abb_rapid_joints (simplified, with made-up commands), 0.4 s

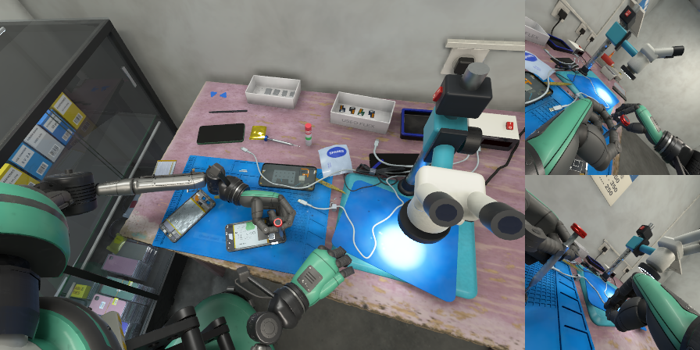R joints 24 21 -61 106 -42 -53 67, 494 46 50, 61 10 -79, 76 24 61, 0, tips 13 40 123, 22 48 125, 4 50 125, -12 51 122, -28 53 109. L joints -3 47 -16 100 138 -41 -19, 419 141 81, -13 -98 -14, -99 13 1, 0, tips 20 -38 106, 19 -54 107, 7 -45 63, -10 -43 56, -22 -41 51. Torso joints 245. Camera 362 -77 694, 13 52 -84, 88 -45 -15
T_ROB_R: MoveAbsJ [24.0,20.8,-61.5,105.9,-41.6,-53.3,67.0], v10, fine, tool0;
T_ROB_R: g_MoveTo 0.0;
T_ROB_R: Set_thumb [13.1,39.6,123.1];
T_ROB_R: Set_index [21.7,48.1,124.9];
T_ROB_R: Set_middle [4.2,49.6,125.0];
T_ROB_R: Set_ring [-12.3,51.0,121.8];
T_ROB_R: Set_little [-27.8,52.8,109.2];
T_ROB_L: MoveAbsJ [-2.6,47.1,-16.3,99.6,138.0,-41.5,-18.6], v10, fine, tool0;
T_ROB_L: g_MoveTo 0.0;
T_ROB_L: Set_thumb [19.7,-37.7,105.6];
T_ROB_L: Set_index [19.4,-54.3,107.1];
T_ROB_L: Set_middle [6.8,-45.3,62.8];
T_ROB_L: Set_ring [-10.4,-42.9,56.3];
T_ROB_L: Set_little [-21.8,-41.3,51.1];
Set_torso [245.3];

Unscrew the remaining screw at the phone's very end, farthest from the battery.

T_ROB_R: MoveAbsJ [24.0,20.7,-61.5,105.7,-41.7,-53.2,67.0], v10, fine, tool0;
T_ROB_R: g_MoveTo 0.2;
T_ROB_R: Set_thumb [14.7,42.4,122.7];
T_ROB_R: Set_index [22.1,50.5,125.0];
T_ROB_R: Set_middle [4.3,49.6,124.6];
T_ROB_R: Set_ring [-12.3,50.9,121.8];
T_ROB_R: Set_little [-27.7,53.4,109.2];
T_ROB_L: MoveAbsJ [-13.9,42.9,-10.5,108.2,138.1,-26.1,-21.7], v150, fine, tool0;
T_ROB_L: Set_thumb [20.9,-52.9,97.3];
T_ROB_L: Set_index [22.4,-39.5,96.5];
T_ROB_L: Set_middle [6.8,-44.9,63.2];
T_ROB_L: Set_ring [-10.6,-42.6,56.3];
T_ROB_L: Set_little [-21.2,-41.0,51.7];
